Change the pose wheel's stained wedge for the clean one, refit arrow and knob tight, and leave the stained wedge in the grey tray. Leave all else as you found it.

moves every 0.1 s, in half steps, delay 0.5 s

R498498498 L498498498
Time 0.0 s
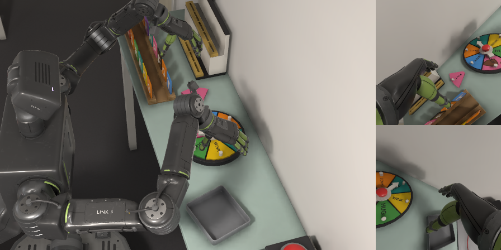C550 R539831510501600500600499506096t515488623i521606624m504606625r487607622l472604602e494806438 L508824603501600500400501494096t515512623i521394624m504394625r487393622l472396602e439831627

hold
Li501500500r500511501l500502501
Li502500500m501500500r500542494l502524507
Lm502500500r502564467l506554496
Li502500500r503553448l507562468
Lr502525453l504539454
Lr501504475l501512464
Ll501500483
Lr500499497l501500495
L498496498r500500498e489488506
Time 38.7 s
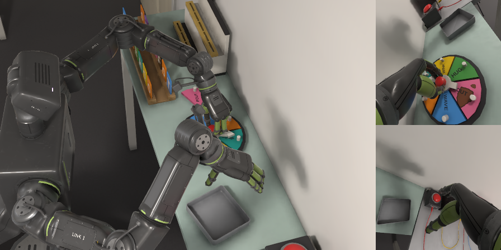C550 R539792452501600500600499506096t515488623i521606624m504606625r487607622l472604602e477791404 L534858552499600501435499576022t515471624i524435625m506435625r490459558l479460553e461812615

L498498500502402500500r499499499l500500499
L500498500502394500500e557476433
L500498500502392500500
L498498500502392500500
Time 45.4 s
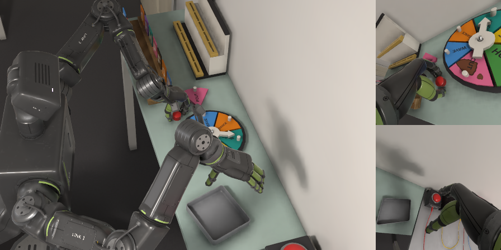C550 R539792452501600500600499506096t515488623i521606624m504606625r487607622l472604602e477791404 L505868575500600500425500434039t514480624i524427626m506426625r490459564l479460559e447800621

L498460498t501503500i500496500m500496500
L503436496
L510422490500498500500t500505500i500495500m500495500e498464489
L536440470500492500500t500505500i500496500m500496500e535456462
L562470448502484500500t500506500i500495500m500495500
L575490436502482500500t500505500i500495500m500495500
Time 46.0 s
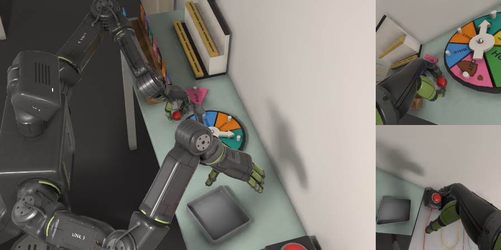C550 R539793452501600500600499506096t515488623i521606624m504606625r487607622l472604602e477791404 L505865574500600500425500434039t514480624i524426626m506426625r490460566l479461559e447799621

L577496435500482498500t500505500i500496500m500496500
L577498437500480498500t500505500i500495500m500495500
L570500440500482498500t500505500i500496500m500496500e566496415
L551512454500488498500t500503500
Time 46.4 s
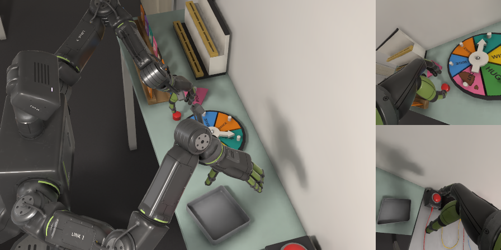C550 R539792452501600499600499506096t515488623i521606624m504606625r487607622l472604602e477791404 L511852570500600500428500431050t515485624i524421626m506421626r490460566l479461559e449792618

L531522473500492498500
L514518490
L504506499
hold
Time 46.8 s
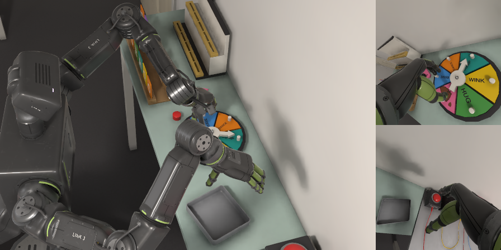C550 R539793452501600500600499506096t515488623i521606624m504606625r487607622l472604602e477791404 L528852556499600500438500421062t515491624i524415626m506415625r490460566l479461559e467789600

hold
hold
hold
L498498502
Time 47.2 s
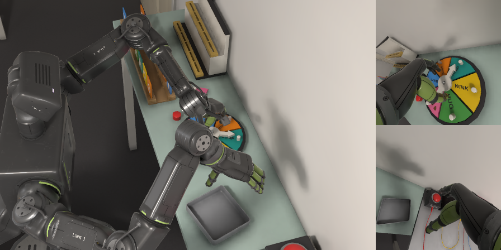C550 R539793452501600500600499506096t515488623i521606624m504606625r487607622l472604602e477791404 L534856550500600501443500418066t515494624i524413626m506413625r490460566l479461559e474790589

L497498504
hold
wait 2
L498512502t500496500i500501500m500502500
L498526502t501491500i499503500m500504500r500499498l500500498
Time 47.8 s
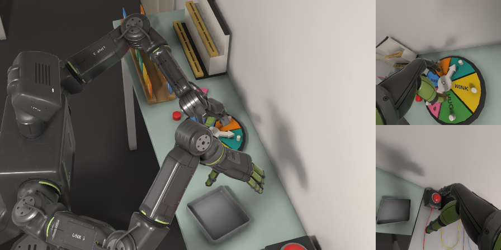C550 R539793452501600500600499506096t515488623i521606624m504606625r487607622l472604602e477791404 L534856550500600501442500418066t515494624i524413626m506413625r490460566l479461559e474791589

L498532502498498500500t500497500i500501500m500501500r500499500l500501500
L498526502t500501500i500501500m500501500
L498516502500500500500r500500501l500500501
hold
hold
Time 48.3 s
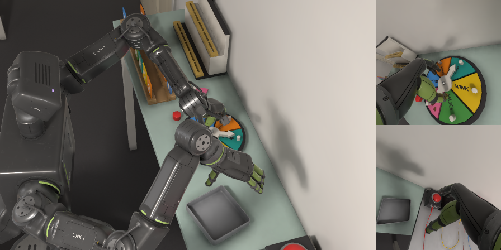C550 R539792452501600500600499506096t515488623i521606624m504606625r487607622l472604602e477791404 L534857551500600501442501418065t515493624i524413626m506413625r490460566l479461559e474791590

Lt500495500i500505500m500505500
hold
Lt500495500m500505500
Lt500496500i500505500m500505500
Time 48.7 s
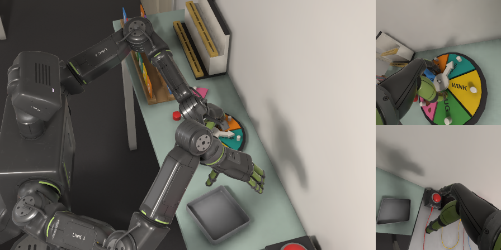C550 R539793452501600500600499506096t515488623i521606624m504606625r487607622l472604602e477791404 L534863551500600500443500418060t515490624i524415626m506416625r490459566l479461559e475794590

Lt500496500i500505500m500505500
Lt500496500i500505500m500505500
Lt500501500i500505500m501500500
Li500506500
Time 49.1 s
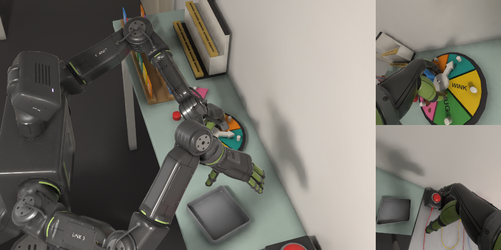C550 R539793452501600500600499506096t515488623i521606624m504606625r487607622l472604602e477791404 L534863551500600500443500418054t515487624i524418626m506419625r490459566l478461559e476794590

Lt500497500i499502500m500502500
Lt500492499i499504499m499505499r500500498l501500499
Lt501488499i499505499m499506499r500500497l501500497
L496496499t501490499
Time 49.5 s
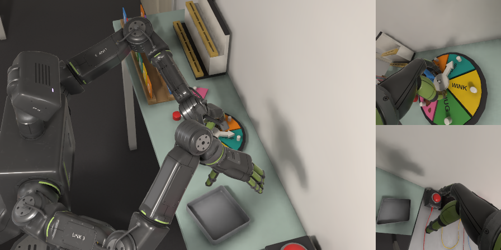C550 R539793452501600500600499506096t515488623i521606624m504606625r487607622l472604602e477791404 L534863551500600500443500418048t515485625i524421626m506423626r490459566l478461559e476794590

L496482499t500490499i499506499m500506499r500500497
L496462497500502500500i499507499r500500497l501500498
L489446484500512500500l501500498e488470498
L478442463500522500500r500500497l500500498e486464497
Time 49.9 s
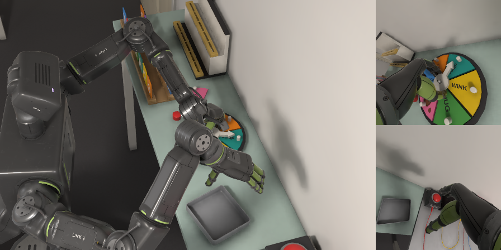C550 R539793452501600500600499506096t515488623i521606624m504606625r487607622l472604602e477791404 L534863551500600500443500418047t515484624i524422626m506423625r490459565l479461559e476794590

L466462439500538500500l500500498e491474494
L457486421500550500500e497486493
L453498414500554500500i500506499r500499497l500499498e502492490
L451496414498554500500e502492488
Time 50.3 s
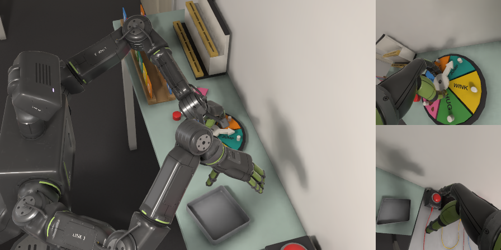C550 R539793452501600500600499506096t515488623i521606624m504606625r487607622l472604602e477791404 L534858550500600500441500419046t515484625i524423625m506423626r490460561l479461556e475793590

L450500416498556502500e504496487
L454506418498554502500e509502483
L463534436500542500500i499505500r499499499l500499499e518516481
L475562459500526500500e524530482
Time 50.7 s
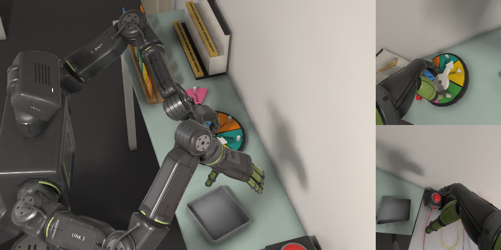C550 R539792452501600500600499506096t515488623i521606624m504606625r487607622l472604602e477791404 L526852536500600501420500440046t515484625i524423625m506424626r490460559l479461553e473787589

L487568481498512500500e521534487
L494554497498504500500
L496530501
L498510502
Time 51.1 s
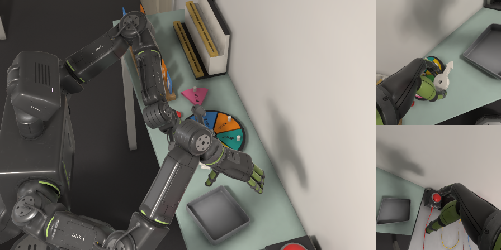C550 R539792452501600500600499506096t515488623i521606624m504606625r487607622l472604602e477791404 L516853518500600500403500477046t515484625i524424625m506424626r490459557l479460552e474786586

hold
hold
hold
L500506502
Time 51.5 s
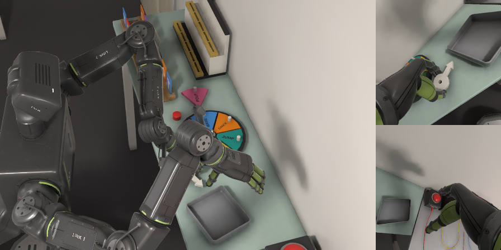C550 R539793452501600500600499506096t515488623i521606624m504606625r487607622l472604602e477791404 L513866514500600500401500485046t515484625i524423626m506424626r490458556l478459551e478792583

L498512502t500492499i499504499m500504499r500499500
L498508502t500497500i500501500m500501500
Lt500501500i500499500m500499500r500501500
Lt500503500i500496500m500496500r500501500
Lt500505500i500494500m500494500
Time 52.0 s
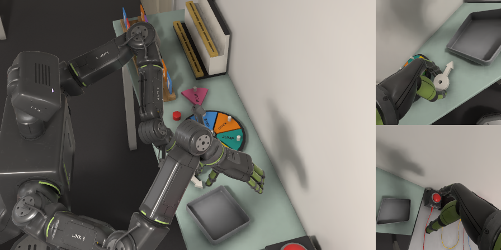C550 R539793452501600500600499506096t515488623i521606624m504606625r487607622l472604602e477791404 L514867514500600500401500485046t515484625i524423626m506424626r490458556l478459551e479793582

Lt500507500i500491500m500490500r500500503l500500503
Lt500505500i500492500m500491500r500501504l500501503
Lt500502500i500494500m500492500r500501508l501502506
Li500498500
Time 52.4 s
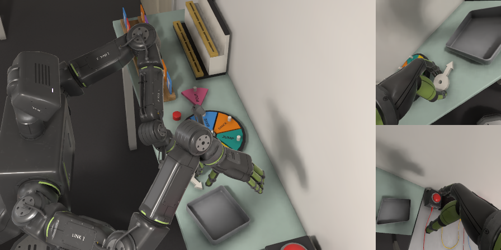C550 R539792452501600500600499506096t515488623i521606624m504606625r487607622l472604602e477791404 L513868514500600500401500485048t515486625i524423626m506423626r490458556l478459551e479794582

Li500502500m501497500l500500503
Lm501499500r500500502l500500502
L498496502m501500500l500500502
Lm500501500r500500501
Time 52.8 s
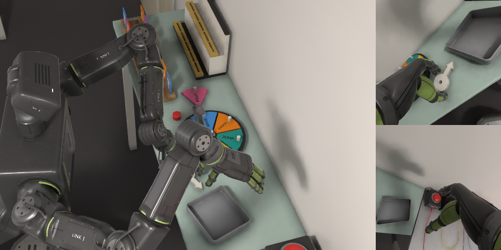C550 R539793452501600500600499506096t515488623i521606624m504606625r487607622l472604602e477791404 L514869514500600500401500485063t515492625i524413626m506414625r490459560l478459554e479794582

Li500501500m500503500
hold
hold
hold
L498482500
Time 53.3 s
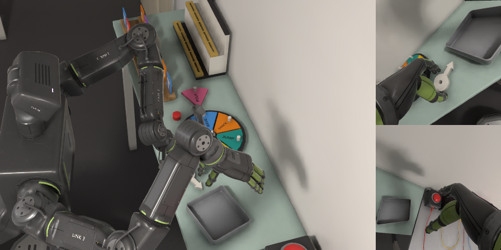C550 R539793452501600500600499506096t515488623i521606624m504606625r487607622l472604602e477791404 L514868514500600500401500485064t515492625i524414626m507411625r490460565l478461559e479794582

L498462500
L500442502
L499430508t500496500i500504500m500504500e477462514
L498440534500504500500e466470541
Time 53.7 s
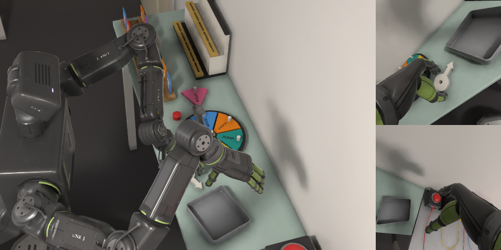C550 R539793452501600500600499506096t515488623i521606624m504606625r487607622l472604602e477791404 L513868514500600500401500485062t515492625i524415626m507414625r490460566l478461559e479794582

L496458564500510500500i500505500m500505500e457490569
L495480584500512502500t500496500i500505500m500505500e450510586
L494492590498512500500t500491500i500505500m500505500e441518589
L493500592498512500500t500496500i500505500m500505500e436524586
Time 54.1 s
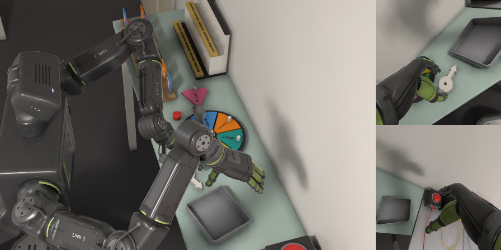C550 R539793452501600500600499506096t515488623i521606624m504606625r487607622l472604602e477791404 L514859514500600500401500485062t515492625i524415626m507414625r490460566l478461559e477791584

L495498593500512500500t500492500i500505500m500506500
L496498591500512500500t500496500i500506500
L496500587500512500500i500506500m500505500
L496508566500508500500t500495500i500506500m500505500
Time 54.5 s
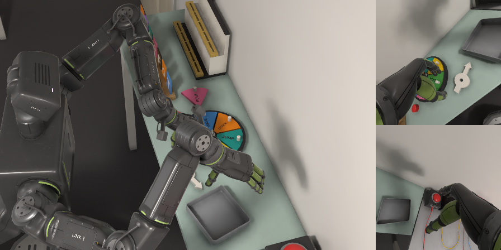C550 R539793452501600500600499506096t515488623i521606624m504606625r487607622l472604602e477791404 L513852529500600500400500492051t515487625i524421626m507421625r490460566l478461559e468787597

L497516540500506500500t500495500m500505500
L499512518t500497500m500501500
Lt501492498i499504499m499503499r500500498l501500499
Lt500499500i500500499m500501500r500500501l501500500
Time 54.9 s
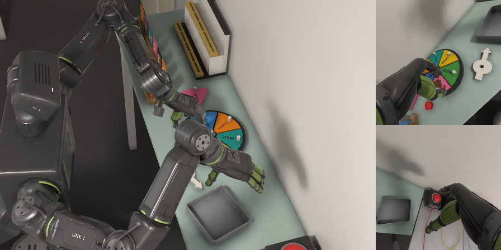C550 R539792452501600500600499506096t515488623i521606624m504606625r487607622l472604602e477791404 L513852549500600500400500501037t515479625i524428626m507427625r490460566l478461559e454794615

Li500499500r500500501
Lr500500501l500500501
Lt500501500
L498498500
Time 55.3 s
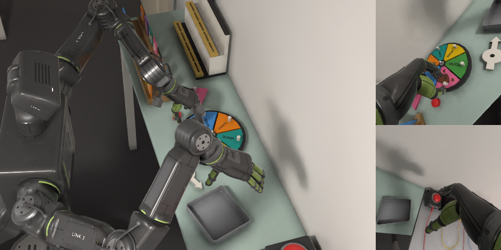C550 R539792452501600500600499506096t515488623i521606624m504606625r487607622l472604602e477791404 L513855557500600500400500505028t515475625i524433626m507431625r490460566l478461559e445799622

hold
L498506500t500496500i500501500m500501500
L496520499t500492498i500503499m499503499r500500498l500500498
L496532499t500498500i500501500m500501500r500500499l501500500e504504499
L498532500t500496499i500503500m500503500l500500499e507504497
L498522498t500502500i500499500m500499500r500500501l500500501e507506497
Lt500496499i500502499m500502499r500500499l500500499e504506499
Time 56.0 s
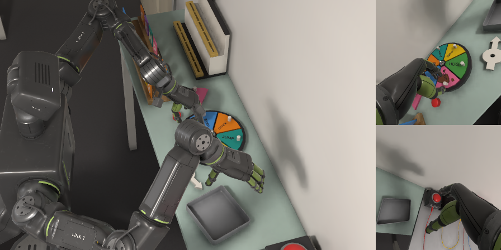C550 R539792452501600500600499506096t515488623i521606624m504606625r487607622l472604602e477791404 L513855557500600500400500505027t515474624i524432625m507432625r490460566l479461560e445799622

L498500500t500501500i500501500m500501500r500500501l500500501
Lt500496500i500503500m500503500r500500499l500500499
Lt500499501m500503501r500500501l500500501
Li500504501m500504501
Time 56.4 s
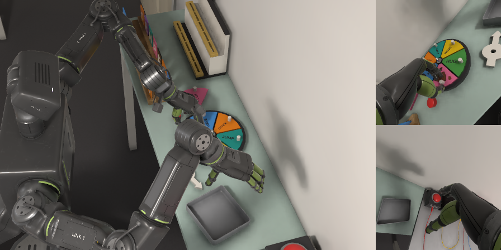C550 R539792452501600500600499506096t515488623i521606624m504606625r487607622l472604602e477791404 L513861557500600500400500504019t515469624i524435625m506435625r490460565l479461559e446801622

Lt500498501m500504501
Lt500497500i500504500m500505500
Lt500496500i500507499m500506499
Lt500495500i500507500m500506500
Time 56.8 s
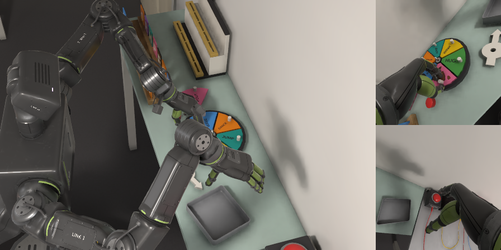C550 R539792452501600500600499506096t515488623i521606624m504606625r487607622l472604602e477791404 L513862557500600500400500505016t515467623i524437625m506437625r490460565l478461559e447801622

Lt499500500i500505500m500505500
Lt500497499i499500499m500501499
Lt501492497i499502498m500502498r500500498l501500498
Lt501487495i499503498m499503497r500500497
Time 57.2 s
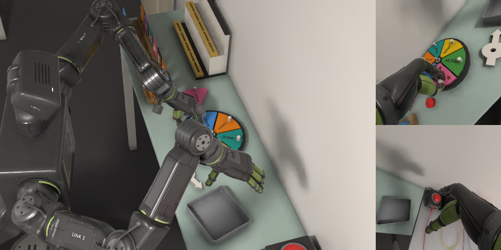C550 R539793452501600500600499506096t515488623i521606624m504606625r487607622l472604602e477791404 L513862557500600500400500505009t515465624i524441626m506442626r490460566l478461560e447801622

Lt501492497i499503499m500503498l501500497
Lr500500497
Li499504499r500500497l501500498
Ll501500498
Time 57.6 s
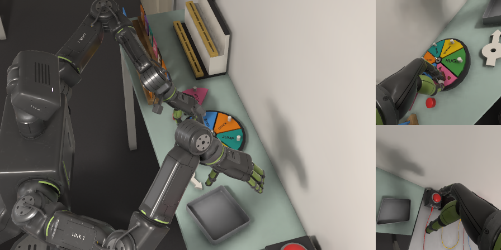C550 R539793452501600500600499506096t515488623i521606624m504606625r487607622l472604602e477791404 L513862557500600500400500505006t515465625i524444626m506445626r490460566l478461560e447801622

Lr500500497l500500498
L498488500
L498468500r500499497l500500498
L502450488502502500500t500492498i499504498l500499498
L506438467502504500500r500499498
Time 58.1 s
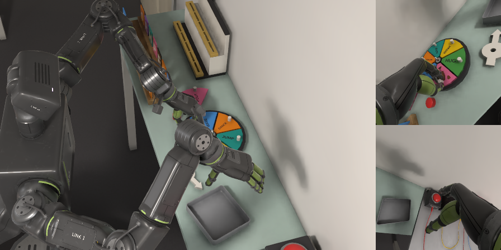C550 R539792452501600500600499506096t515488623i521606624m504606625r487607622l472604602e477791404 L513862557500600500400500505004t515463624i524443625m507444625r490460562l479461556e447801622

L513446439500510500500m499504498r500499498l500499498
L520472414500514500500e558464448
L525494399500516500500r499499499l500499499e569466433
L525500395500516500500t501492497i499505498r499499499
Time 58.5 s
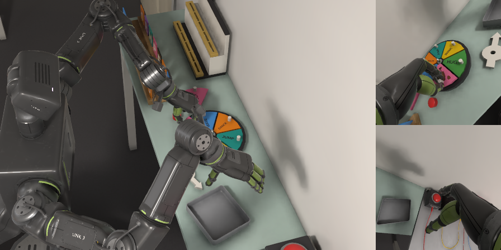C550 R539792452501600500600499506096t515488623i521606624m504606625r487607622l472604602e477791404 L513858556500600500400500505004t516463624i524443626m507444625r490460559l479461554e446800622

L523498396500516500500t501491497r499498499
L523498396500516498500
L523498396498518498500e555492423
L523498396498518500500e549494420
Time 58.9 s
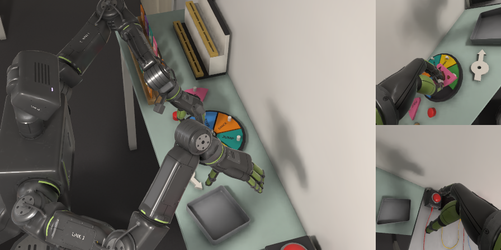C550 R539792452501600500600499506096t515488623i521606624m504606625r487607622l472604602e477791404 L516849542500600500401500513004t515462624i524443625m506444625r490459557l478459551e454793615

L523498396498516500500e546500417
L525498397498516498500e540504416
L525498399498516498500
L523496398498518498500
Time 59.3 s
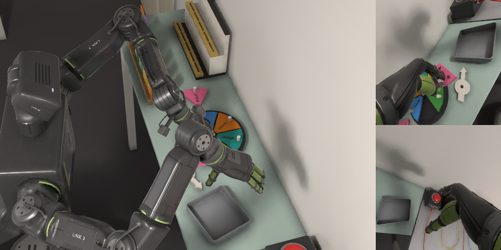C550 R539793452501600500600499506096t515488623i521606624m504606625r487607622l472604602e477791404 L521850519500600501403499525003t515462624i524444625m506444625r489457556l478459551e468790598

L518506414498514498500
L513524441500510498500
L507526471
L501514492498502500500
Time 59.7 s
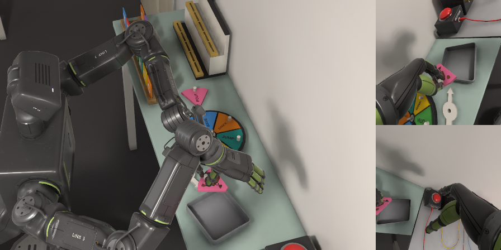C550 R539793452501600500600499506096t515488623i521606624m504606625r487607622l472604602e477791404 L527850496500600501407499537003t515462624i524444625m506444625r489457556l478459551e478789579

hold
hold
hold
hold
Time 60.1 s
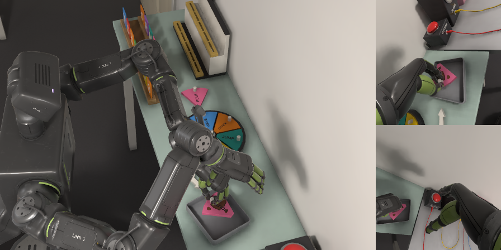C550 R539793451501600500600499506096t515488623i521606624m504606625r487607622l472604602e477791404 L530853479500600501411499546003t515462624i524444625m506444625r489457556l478459551e484793563

L502510502e501500496
L501522504
L499530504
L499532504
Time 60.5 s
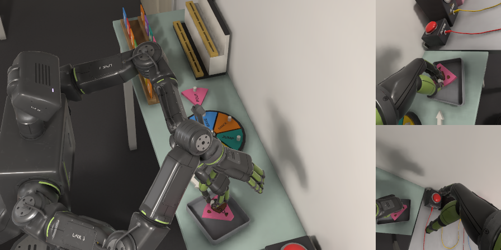C550 R539792452501600500600499506096t515488623i521606624m504606625r487607622l472604602e477791404 L530854479500600500411500546003t515462624i524444625m506444625r489457556l478459551e484795562

L498532502
L498528502t500493498i499504499m500503499
L498516502t500498500i500501500m500501500
Lt500501500i500499500m500499500
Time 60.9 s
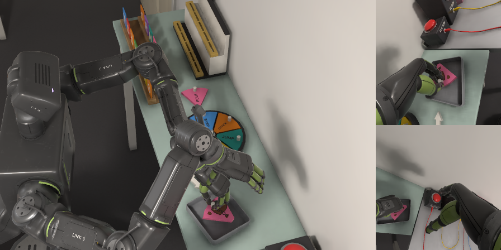C550 R539793452501600500600499506096t515488623i521606624m504606625r487607622l472604602e477791404 L531858479500600500411500546003t515462624i524444625m506444625r489457556l478459551e485795562

Lt500503500i500497500m500497500
Lt500505500i500495500m500495500
Lt500507500i500493500m500492500r500502504l500501502
Li500495500r500501503l501502505
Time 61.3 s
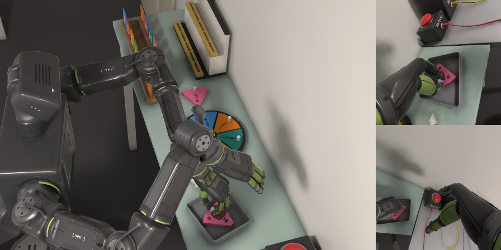C550 R539793452501600500600499506096t515488623i521606624m504606625r487607622l472604602e477791404 L531865479500600500411500546004t515462624i524443625m506444625r489457556l478459551e486799562

Lr500502507l500501504
Lm500499500r500500504
L498496502l500500502
Lr500500502
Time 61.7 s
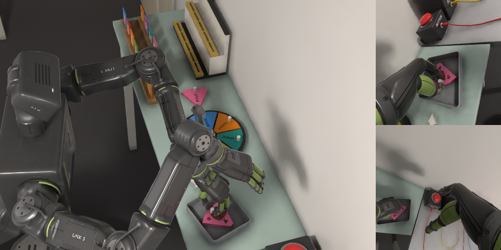C550 R539793452501600500600499506096t515488623i521606624m504606625r487607622l472604602e477791404 L531865479500600500411500546011t515466624i524440625m506440625r489457556l478459551e486800562

L498496502r500500502
L498496502r500500502l501500502
Lr500500502
L498496502
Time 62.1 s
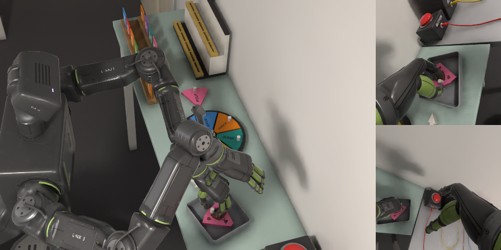C550 R539793452501600500600499506096t515488623i521606624m504606625r487607622l472604602e477791404 L531865479500600500411500546020t515471624i524436625m506435625r490459562l478460556e486800562

Lr500501501l500500501
hold
L498494502r500501501
L498478502l501501501
L499460506t500503500i500497500m500497500
L497446526500498500500e489470518
L495442550500496500500
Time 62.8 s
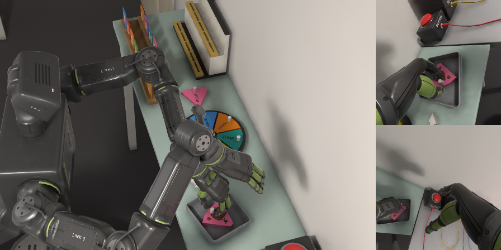C550 R539793452501600500600499506096t515488623i521606624m504606625r487607622l472604602e477791404 L531864479500600500411500546020t515471624i524436625m506435625r490459566l478460559e486799562

L490460577500494500500
L488484599500492500500
L490498608500492500500e467494590
L490500608500492500500
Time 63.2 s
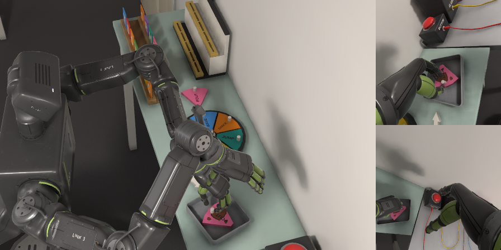C550 R539793452501600500600499506096t515488623i521606624m504606625r487607622l472604602e477791404 L531859480500600500411500546023t515472624i524434625m506434625r490460566l479461560e485797563

L489498606500492502500
L488498608500492502500
L488498608502492500500e449508578
L488498608502492500500e444506573
